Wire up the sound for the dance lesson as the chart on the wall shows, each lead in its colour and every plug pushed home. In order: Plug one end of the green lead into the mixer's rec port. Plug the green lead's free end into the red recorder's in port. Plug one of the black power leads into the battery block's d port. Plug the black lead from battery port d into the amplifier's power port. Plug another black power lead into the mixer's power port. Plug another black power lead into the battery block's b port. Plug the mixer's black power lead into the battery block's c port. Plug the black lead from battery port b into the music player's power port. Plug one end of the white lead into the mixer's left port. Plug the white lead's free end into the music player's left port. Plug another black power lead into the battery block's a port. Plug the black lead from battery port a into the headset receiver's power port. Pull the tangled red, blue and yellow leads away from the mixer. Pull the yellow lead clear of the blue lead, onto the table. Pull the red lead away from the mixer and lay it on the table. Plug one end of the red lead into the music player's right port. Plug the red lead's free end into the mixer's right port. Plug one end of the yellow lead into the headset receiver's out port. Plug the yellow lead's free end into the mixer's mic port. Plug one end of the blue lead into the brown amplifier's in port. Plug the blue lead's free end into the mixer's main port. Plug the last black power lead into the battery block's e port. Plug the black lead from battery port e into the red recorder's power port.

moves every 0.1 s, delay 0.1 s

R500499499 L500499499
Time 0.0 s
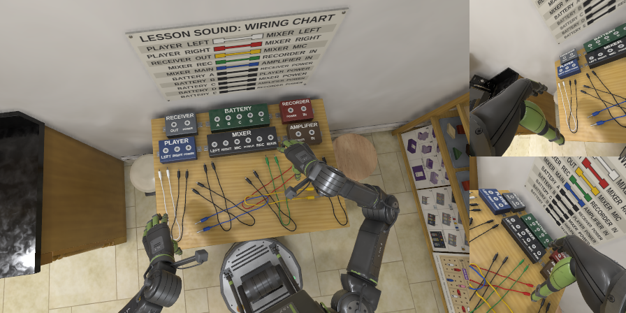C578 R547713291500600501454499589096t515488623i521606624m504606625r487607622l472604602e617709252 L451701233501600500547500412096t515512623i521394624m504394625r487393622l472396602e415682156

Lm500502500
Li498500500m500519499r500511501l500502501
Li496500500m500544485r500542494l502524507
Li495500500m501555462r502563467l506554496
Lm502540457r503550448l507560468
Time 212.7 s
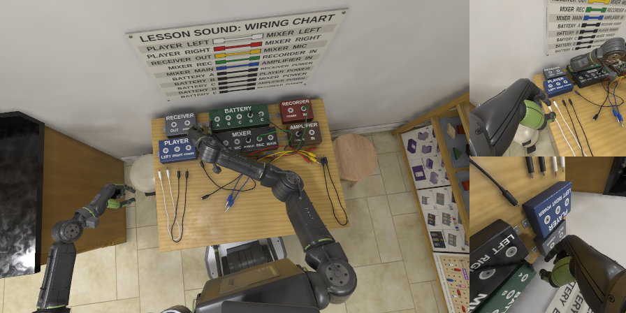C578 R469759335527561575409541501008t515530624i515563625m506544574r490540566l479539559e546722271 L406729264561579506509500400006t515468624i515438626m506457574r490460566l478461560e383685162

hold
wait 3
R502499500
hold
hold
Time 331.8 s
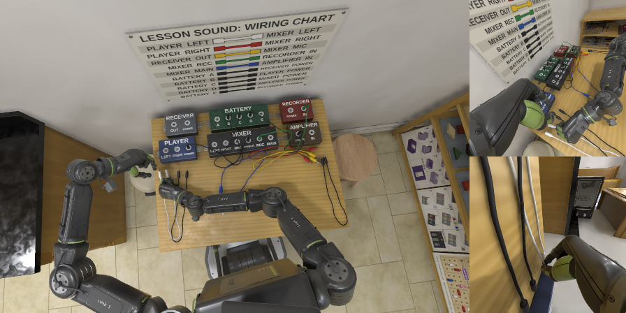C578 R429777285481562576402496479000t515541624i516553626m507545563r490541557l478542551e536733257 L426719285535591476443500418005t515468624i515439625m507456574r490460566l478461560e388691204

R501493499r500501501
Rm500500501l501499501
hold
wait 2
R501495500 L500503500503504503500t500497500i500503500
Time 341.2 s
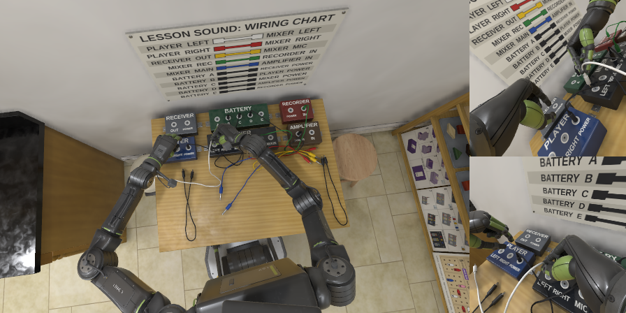C578 R479752321441579482471500596000t515541625i517553626m507545565r490542558l478541552e568742258 L441750319520588544463548421005t515468624i516439625m506456574r490460566l478461559e395710209

R503501499 L508499492500494500500
R504501499 L512499487500491500500
R504501498 L515498484500487500500
R504501498 L517498480500483500500
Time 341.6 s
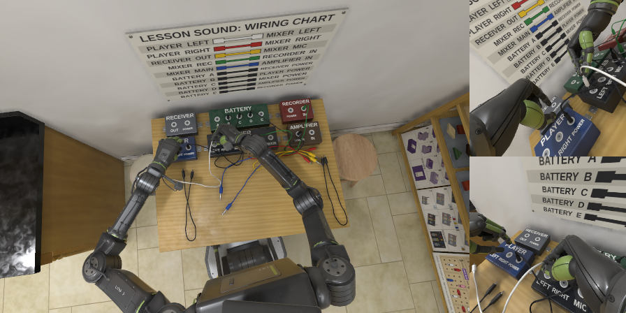C578 R480753321441579482471500596000t515541625i517553626m507545565r490542558l478541552e568742257 L444750315516588545471548417005t515468624i516439625m506456574r490460566l478461559e395715206

R503501499 L519497477501479501500
R503501499 L519497476501478501500
R503502499 L518497479500480500500
R503501499 L516498482500484500500
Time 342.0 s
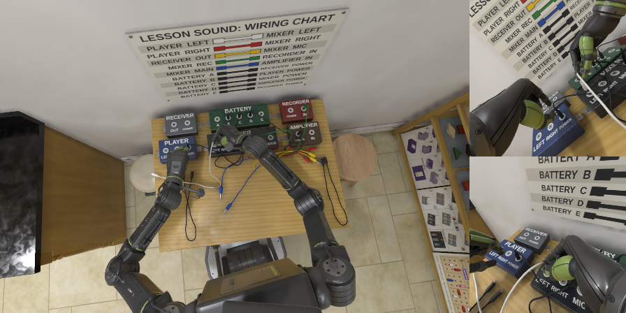C578 R481754321441579482470500596000t515541625i517553626m507545565r490542558l478541552e569742257 L451750306502588548497548412005t515468624i516439625m506456574r490460566l478461559e404733199

R503501499 L512499486500488501500
L509499490500491501500
L505499494
hold
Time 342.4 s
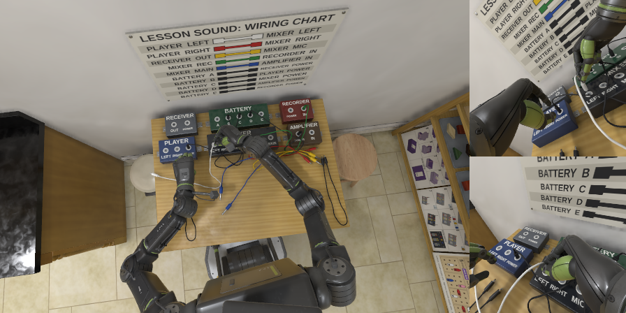C578 R481755321441579482471500596000t515541625i517553626m507545565r490542558l478541552e570743256 L455750300494587548511548413005t515468624i516439625m506456574r490460566l478461559e413741199

R500499499
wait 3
L501500500
hold
L501499499
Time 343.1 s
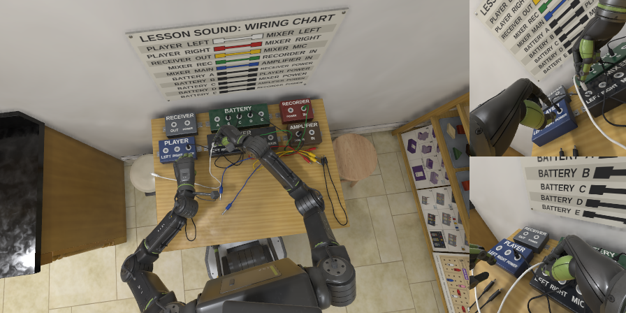C578 R481755321441579482471500596000t515541625i517553626m507545565r490542558l478541552e570743256 L455750300493588548511548413005t515468624i516439625m506456574r490460566l478461559e413741199

hold
L501499499
hold
R501501500
R501503500
R501503499
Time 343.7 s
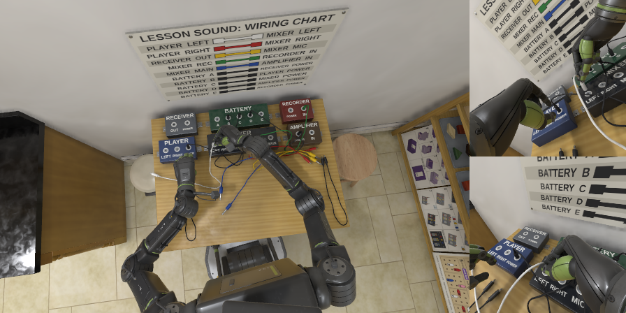C578 R481755321441579482471500596000t515541625i517553626m507545565r490542558l478541552e570743256 L455750300493588548511548413005t515468624i516439625m506456574r490460566l478461559e413741199

R501502499
R501502499
R501503499
R501503499
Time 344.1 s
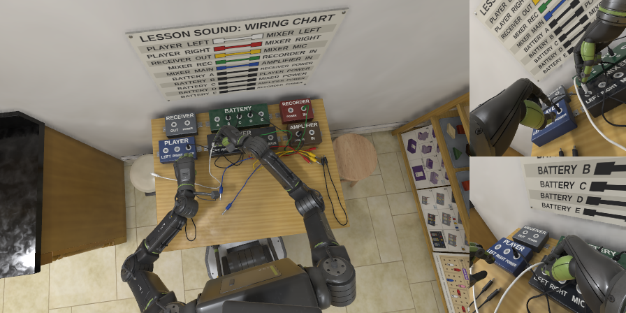C578 R481757321441579482470500596000t515541625i517553626m507545565r490542558l478541552e570743256 L455750300493588548511548413005t515468624i516439625m506456574r490460566l478461559e413741199

R501502500
R499501501
R498500502i501490496
R497500503t501509497i501488496r499500499
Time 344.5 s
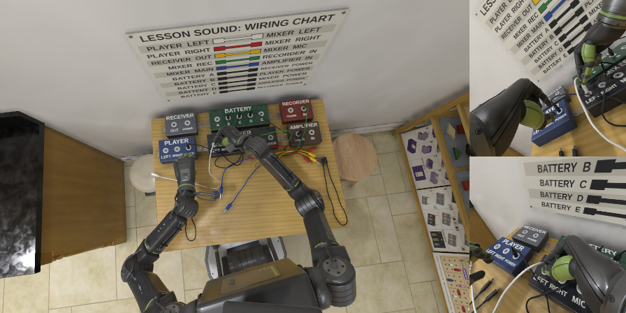C578 R481758321441579482470500596000t515541625i517553626m507545565r490542558l478541552e570743255 L456750300493588548511548413005t515468624i516439625m506456574r490460566l478461559e413741199

R498500503t501510496i502486495m500500499
R499500501t502511496i503485495r500501499l500501499
Rt502513495i503484494r500501499
R500500499t502515494i503483493m500500499
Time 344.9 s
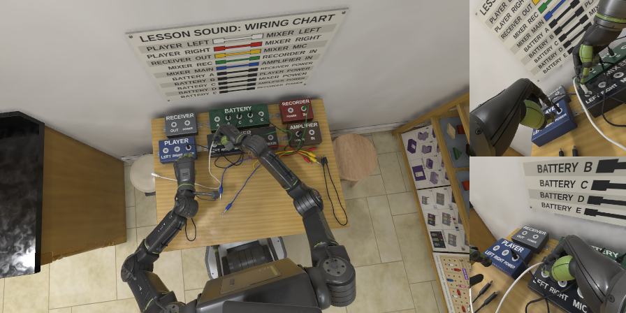C578 R480758323441579482471500596000t515541624i518552626m507545564r490543557l478541552e568743256 L455750300493588548511548413005t515468624i516439625m506456574r490460566l478461559e413741199

Rt501511496i501487495r500500499
Rt501509497i502489496
Rt501510497i502488496
Rt501511496i502486495
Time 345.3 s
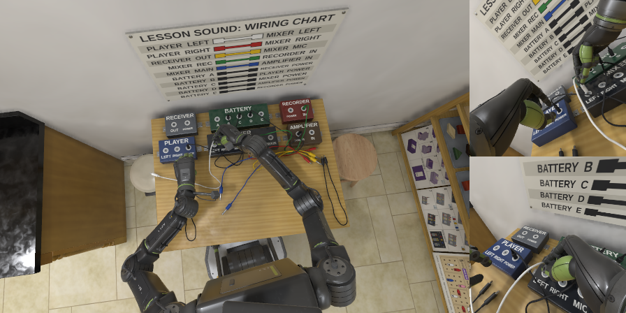C578 R480758323441579482471500596000t515541624i517553626m507545563r490543556l478542551e568743256 L455750300493588548511548413005t515468624i516439625m506456574r490460566l478461559e413741199

Rt500509497i501488496
Rt501511496i502487495
Rt501513495i502485494
R501502499t501514495i502484494
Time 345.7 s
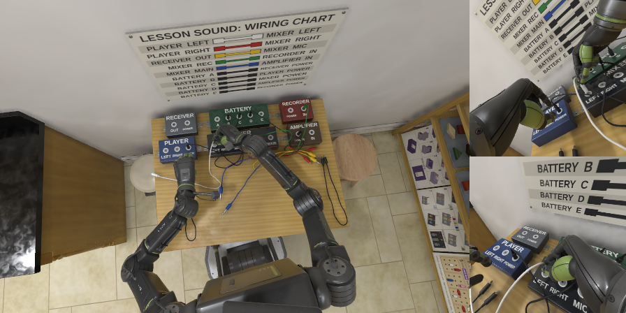C578 R480758323441579482471500596000t515541624i517553626m507545563r490543556l478542551e568743256 L455750300493588548511548413005t515468624i516439625m506456574r490460566l478461559e413741199

R501505500t502515495i503483493
R501507500
R500509500
R500509499t502514495
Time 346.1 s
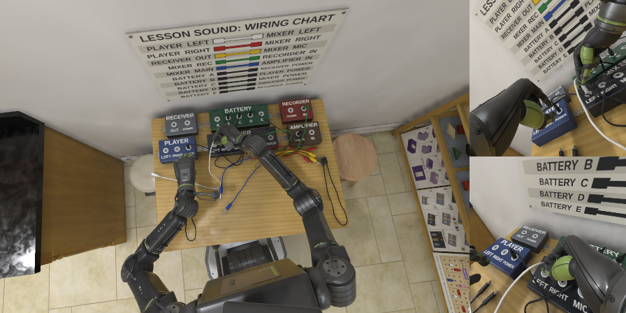C578 R480759323441579482471499596000t515542624i516553626m507545563r490543556l478542551e568743256 L455750300493588548511548413005t515468624i516439625m506456574r490460566l478461559e413741199

R501511498t502512495i503484494
R501513498t501507498i502490497m500500501r500500501l501500501
R501515498m500499503r500499502l501499502
R501516498r500499503
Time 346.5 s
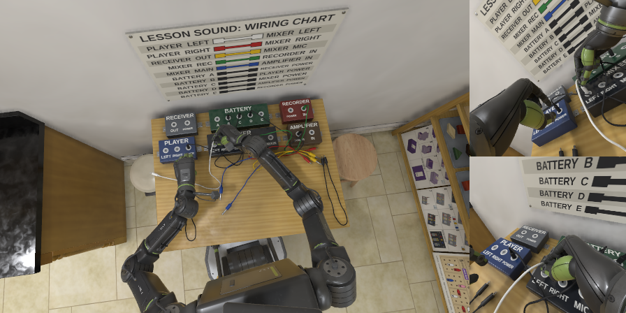C578 R480760323440578483471498596000t517541624i519552626m507545563r490543557l478542552e568743256 L456750300493588548511548413005t515468624i516439625m506456574r490460566l478461559e413741199

R501517498m500500503l501499502
R501515498m500500502r500500502
hold
Rm500500501l500500501
hold
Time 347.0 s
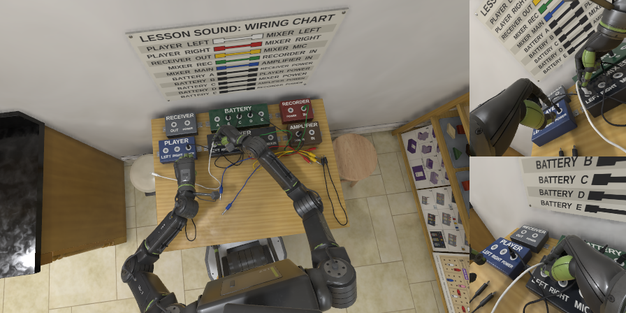C578 R480761323439578483471498596000t516540625i518552626m507544568r490542560l479540554e568744255 L456750300493588548511548413005t515468624i516439625m506456574r490460566l478461559e413741199

hold
R501510498r500499500 L500496500
R501504498 L499492499499501500500
R500501498t500504498i500495498m500500502r500499501l500499501 L497490498499502500500
R500500499t499495500i499504500m500499504r500500502l500500502 L497489496498503499500
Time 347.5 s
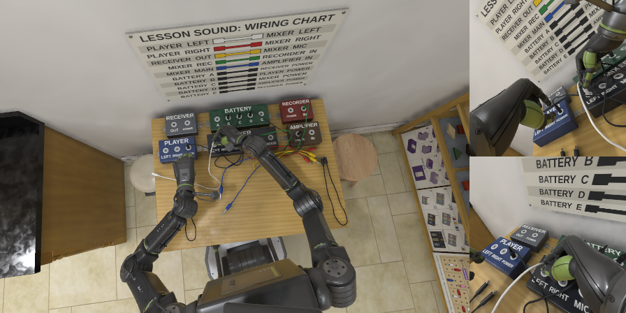C578 R480761323441578482471499596000t516540625i518552626m507544568r490541560l479540555e568743255 L455748300494588547510548413005t515468624i516439625m506456574r490460566l478461559e413741200

R501499498t499489500i498512500m500500505r500500504l500500502 L496487493498504500500
R501498498t499489500i498516500m500500505l500500502 L496486491497504500500
R503495499i497514498l500500502 L494487490496505500500
R506489501t500497500i498506499r500500502 L494487489496506500500
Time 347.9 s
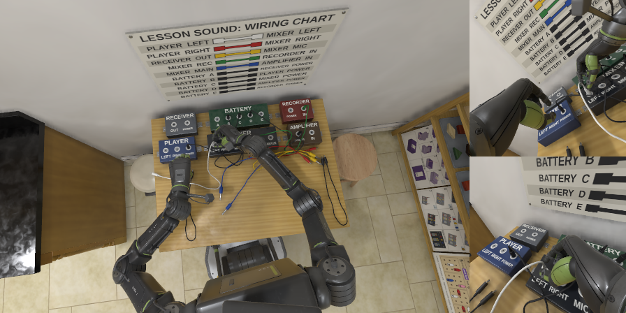C578 R480761323441579482470500596009t515530625i516563626m507544574r490541564l478540557e568743256 L453743297497590544505544410005t515468624i516439625m506456574r490460566l478461559e408737199

R510485502i499500500l500500501 L492486488495507500500
R513483502t500504500i500497501r500499501l501499502 L491486487494508500500
R515481499500498499500i500496500 L490486487494509500500
R517479496501496498500t500504499m500500499l501499501 L491486486494509500500
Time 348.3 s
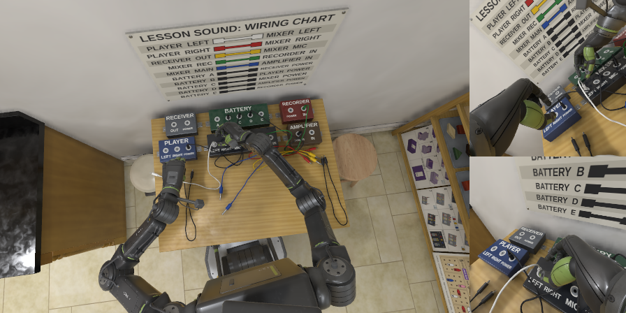C578 R485755324441579482470500596010t515530625i515565626m507544575r490540566l479539559e571742257 L450738292501593537495537407005t515468624i516439625m506456574r490460566l478461559e401729197

R525478491502494496500t501508498i501493498m500500498r500500499l500500499 L491486485494509500500
R534477486503491494500t500502499i500497499m499500500r499500500l500500499 L490487485494509501500
R543477482503489492500t500505499i501494499m500500499r500500499l500500499 L490488486494509502500
R550477480504487491500t501509497i502491497m500500497r500500497l500500497 L491488486494509501500
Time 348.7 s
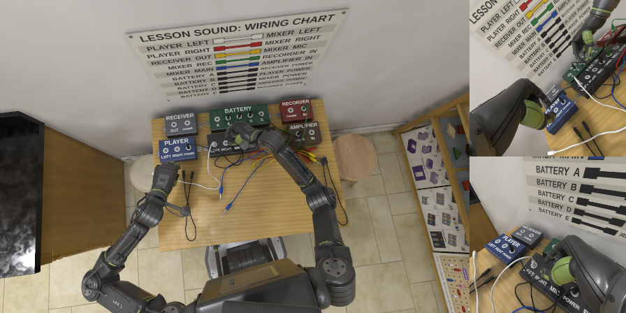C578 R497746319450584479460499592001t515535623i516560624m506544574r490540565l479539559e580739259 L445732285505596528482529406005t515468624i516439625m506456574r490460566l478461559e393720193

R553478479505486491500t501510497i502490497l501500497 L491488485494509501500
R553480478505486491500t500493502i499506502m500500502r500500502l500500502 L491489485494509502500
R553481478505486491500m500500502r500500502l500500502 L490489485493509502500
R554481477506486491500t499492502m500500502r500500502 L490489486493509502500
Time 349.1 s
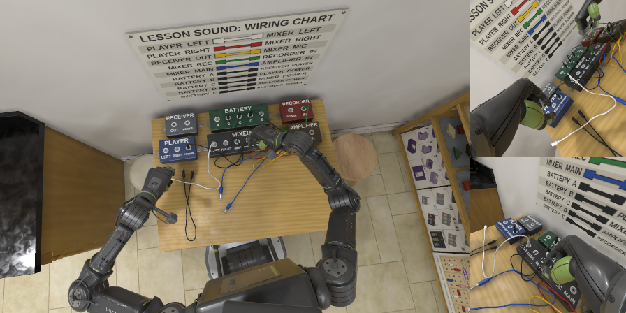C578 R520737310466591478443499582000t516537623i517557624m506544573r490540565l479539558e598732258 L441728279506598519469520407005t515468624i516439625m506456574r490460566l478461559e388711189

R554481477507486492500m500500501r500500501l500500501 L490489486494509502500
R554483477507487492500 L491490486495509502500
R554483477507487492500 L491491486495508503500
R554483477507486493500 L492492488495507503500
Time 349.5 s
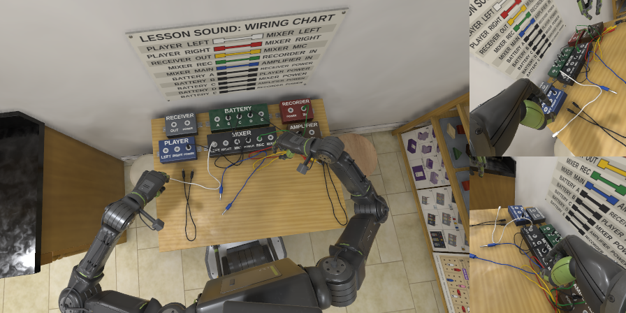C578 R544729301482597483428499570005t515532624i516561625m507544574r490540566l478539560e616724251 L437724273505599510456511411005t515468624i516439625m506456574r490460566l478461559e386706187

R555484477507486493500 L493493489495507502500
R554485477508487494500e532478463 L494494490496506502500
R551486478508488495500e521490465 L494494491497505502500
R545488479507489495500e510503472 L495494492498504502500
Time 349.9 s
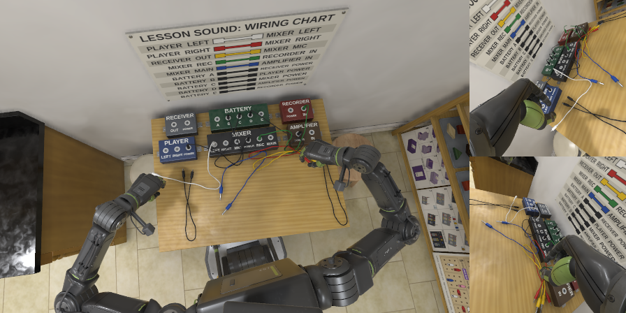C578 R567723291494600492416499554005t515532624i516561625m507544574r490540566l478539560e633713237 L434721268502600503447504415005t515468624i516439625m506456574r490460566l478461559e385703186

R536491483506491496500 L496496494498504501500
R527493488504493497500 L496497495498503501500
R515496493502496498500 L497498497498502501500
R506498497
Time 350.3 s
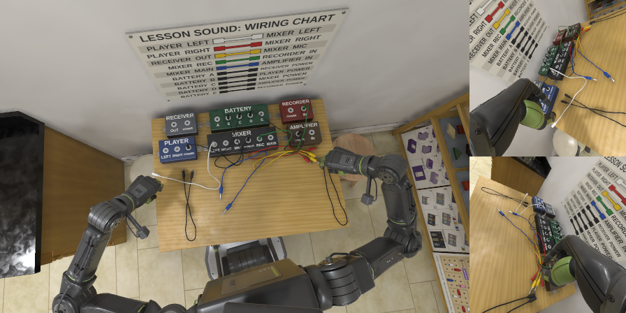C578 R581719286499600500410499543005t515532624i516561625m507544574r490540566l478539560e635716227 L432719265500600500443500418005t515468624i516439625m506456574r490460566l478461559e385701185

hold
hold
L500499498
hold
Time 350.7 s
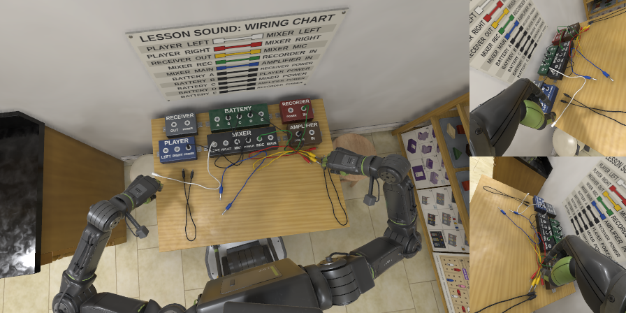C578 R582719285499600500409499542005t515532624i516561625m507544574r490540566l478539560e635717227 L432719266500600499442499418005t515468624i516439625m506456574r490460566l478461559e385701186

R499499499
hold
R499499499
hold
hold
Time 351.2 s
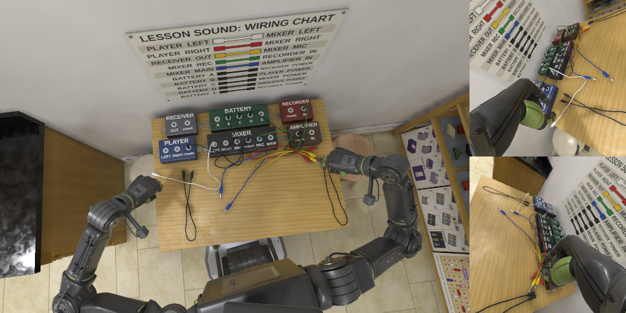C578 R581719286499600500409499542005t515532624i516561625m507544574r490540566l478539560e635716227 L432719265500600499442499418005t515468624i516439625m506456574r490460566l478461559e385701186

L499504502503499504500
L497509506506497508500
L495514510509496511500
L493519513510495514500
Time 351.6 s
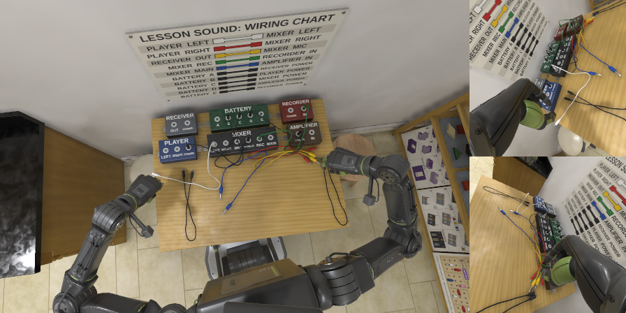C578 R581719285499600500409499542005t515532624i516561625m507544574r490540566l478539560e635716227 L430722268492600505445500416005t515468624i516439625m506456574r490460566l478461559e385701186

L492525515512494517500
L491529517513493520500
L491532518513493521500
L491534519513493521500
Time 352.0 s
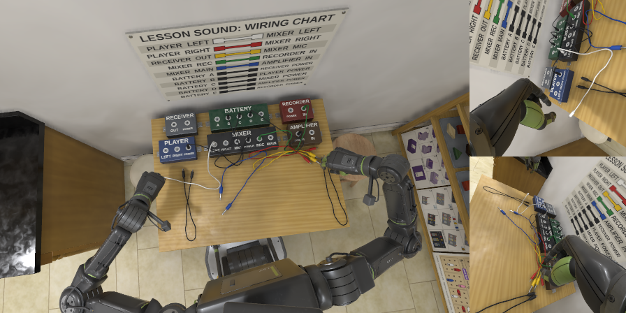C578 R581719285499600500409499542005t515532624i516561625m507544574r490540566l478539560e635716227 L425734276464591519453500412005t515468624i516439625m506456574r490460566l478461559e386706186

L491536519513493521500
L492538517511493521500
L494536514509495517500
L495533510507496514500
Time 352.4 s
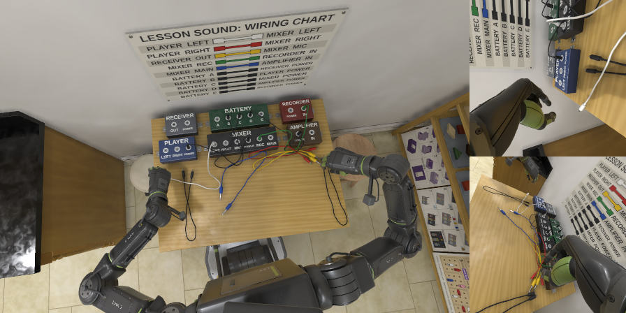C578 R581719286499600500409499542005t515532624i516561625m507544574r490540566l478539560e635716227 L421749284437573527462502408005t515468624i516439625m506456574r490460566l478461559e392719190

L496528506504497510500
L497523504503498506500
L498518502502499503500
L499512500
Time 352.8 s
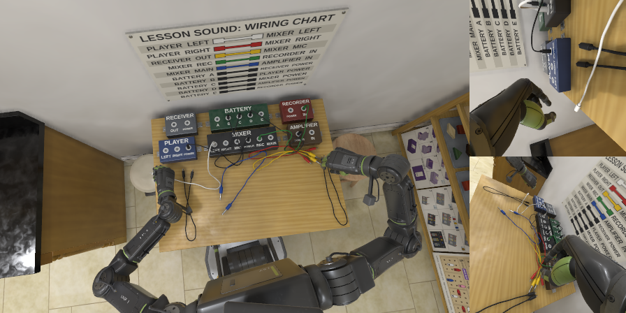C578 R581719286499600500409499542005t515532624i516561625m507544574r490540566l478539560e635717227 L419761288427562529466503406005t515468624i516439625m506456574r490460566l478461559e398727191

L500506499
hold
L499500499
hold
L499500499
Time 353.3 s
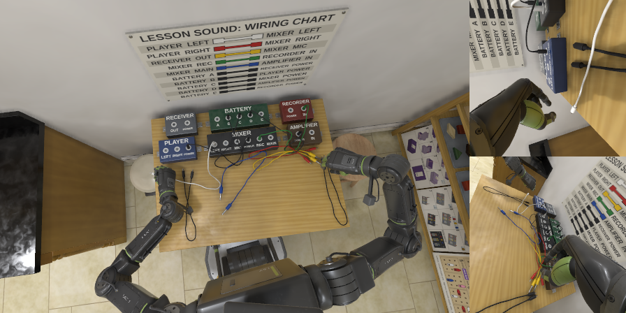C578 R581719286499600500409499542005t515532624i516561625m507544574r490540566l478539560e635717227 L419763288427562529465503406005t515468624i516439625m506456574r490460566l478461559e399729191

L498505499500499500500
L497512500
L497518500500499500500e503504500
L498522500501499500500e504506500
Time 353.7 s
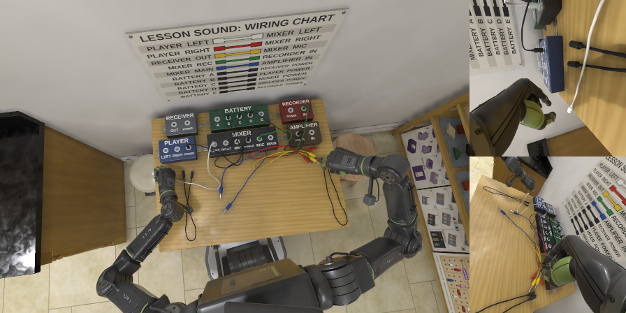C578 R581719286499600500409499542005t515532624i516561625m507544574r490540566l478539560e635717227 L418767288426562528466503406005t515468624i516439625m506456574r490460566l478461559e399730191

L499523499501499500500
L500523499500499500500
L499517499
L500512499
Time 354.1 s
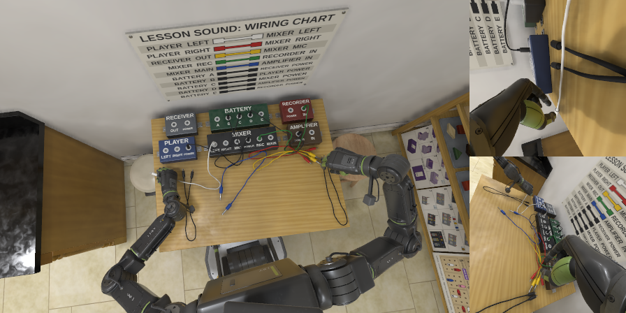C578 R581719286499600500409499542005t515532624i516561625m507544574r490540566l478539560e635717227 L417777288426561527468503405005t515468624i516439625m506456574r490460566l478461559e402733191

L500508499
L499506499
L499504499
L499503499
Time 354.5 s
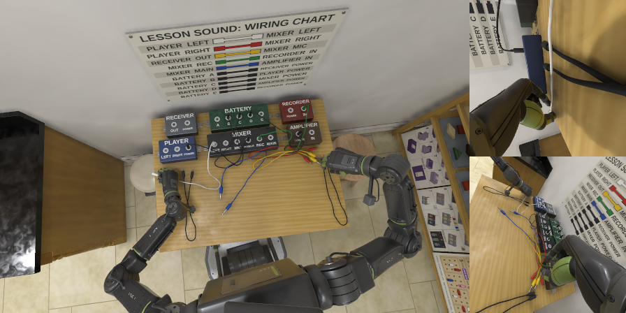C578 R582719285499600500409499542005t515532624i516561625m507544574r490540566l478539560e635717227 L417781288426561527468503405005t514468624i516439625m506456574r490460566l478461559e403735190

L499503498
Li500499500
Lt502500500
hold
Lt502495500i500504500
hold
Li501505500
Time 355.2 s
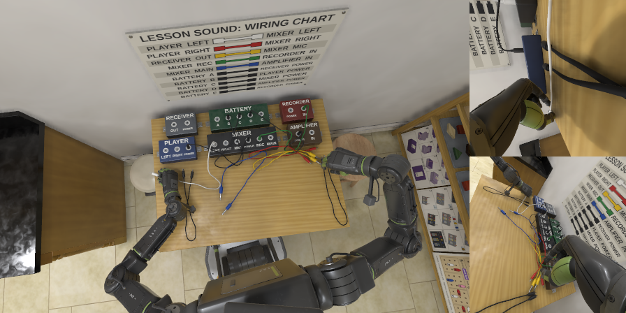C578 R582719285499600500409499542005t515532624i516561625m507544574r490540566l478539560e635717227 L417781288426561527468503405005t514468624i515439625m506456574r490460566l478461559e403735190

Lt501495500i501507500
L499503498t501495500i501507500
Lt501495500i501509499
Lt501495500i502510498
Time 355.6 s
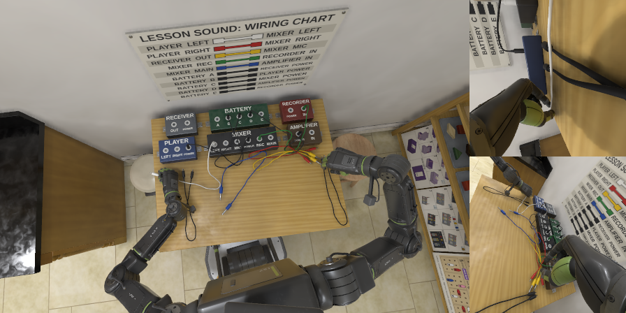C578 R582719285499600500409499542005t515532624i516561625m507544574r490540566l478539560e635717227 L418781289426561528468504405000t514462625i516442627m506456574r490460566l478461559e403735190

Lt501494500i502510497
Lt501493500
Li501506498
Lt501495498i501510498
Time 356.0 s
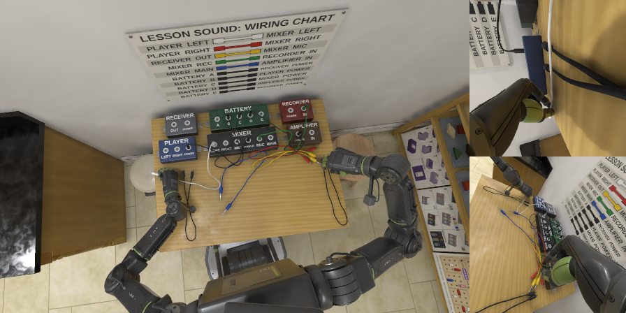C578 R582719285499600500409499542005t515532624i516561625m507544574r490540566l478539560e635717227 L418781289426561528468504405000t514459626i516443627m506456574r490460566l478461559e404735190

Lt502488496i503516495m500500497r500500498l501500498
Lt502483494i504521493r500500497
Li503519493m500500497r500500497l501500497
Lm500500497r500500497
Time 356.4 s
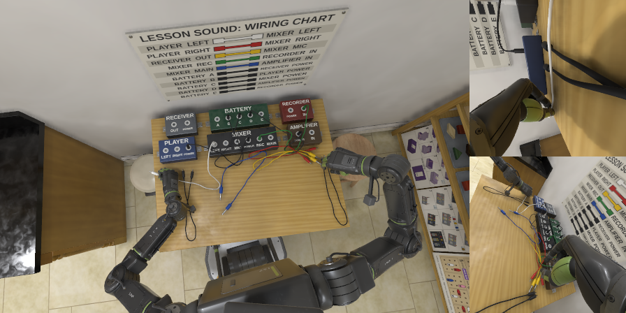C578 R582719285499600500409499542005t515532624i516561625m507544574r490540566l478539560e635717227 L417780289425560528468504405000t516460626i518446626m506456572r490460564l479461558e403735190

Lm500500497r500500497l501500498
Li493516493m500500497r500500497l500500498
Lm500500497r500500497l500500498
Lm500500497l500500498
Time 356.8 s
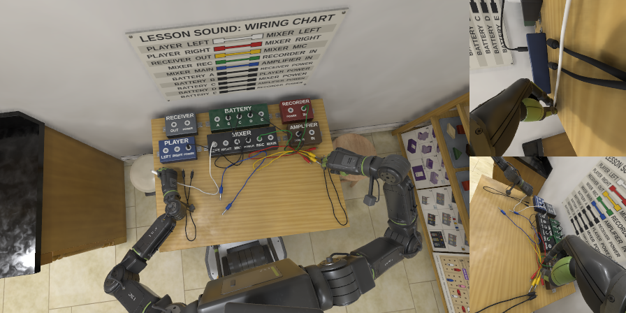C578 R582719285499600500409499542005t515532624i516561625m507544574r490540566l478539560e635717227 L417778289425560528468505405000t520460626i525448626m506456568r490460561l479461555e403735191

L499509497498500499500i498519492m500500497r500499497l500499498
Lt499481493m500500497l500499498
L498505498i500520492m500499498
L497500499t502481493i503521492m500499498r499499499l500499499
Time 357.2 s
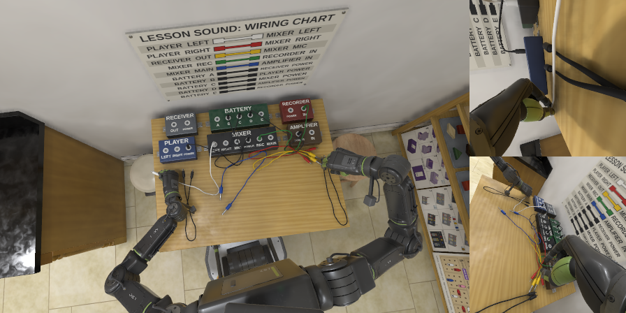C578 R582719285499600500409499542005t515532624i516561625m507544574r490540566l478539560e635717227 L418780288426561528468504405000t514459626i517446626m506456565r490459558l479460552e404735190

L498497499l500499499
L499494498r500499499
L499489499t502482494i502518493r500499499l500499499
L499488499t502487496i502513496
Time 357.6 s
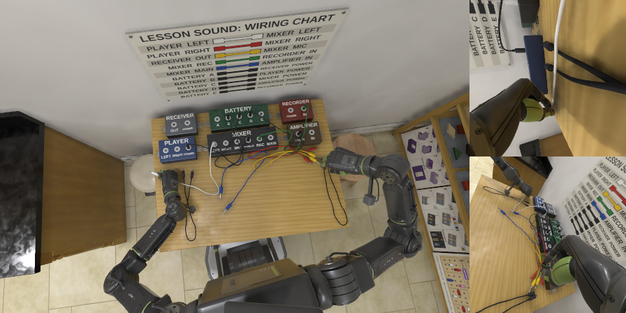C578 R581719286499600500409499542005t515532624i516561625m507544574r490540566l478539560e635716227 L418779288426561527468503405000t514460626i517447626m506455563r490458557l478459551e403735190

L499488499t499488496i498511496m500500501r500499500l500500501
L499489499r500500501
L499493499m500500502
L500497499l501501501
